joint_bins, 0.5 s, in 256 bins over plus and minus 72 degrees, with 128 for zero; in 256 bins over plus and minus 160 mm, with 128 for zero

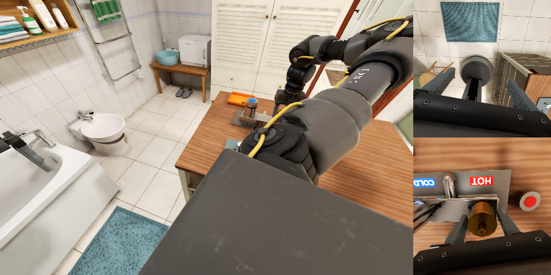R joints 54 123 -79 93 -69 18 136, 88 -758 88, 0 0 -100, -95 -32 0, 60. L joints 151 -6 -135 100 -26 52 -158, 457 10 285, 0 0 -100, 0 -100 0, 110. Torso joints 706. Base. Head -59 46. Camera 92 -70 543, 36 -60 -72, -86 -52 0

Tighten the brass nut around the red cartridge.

114 130 127 131 142 134 47 140 128 128 128 128 128 128 128 255 128 128 128 128 128 128
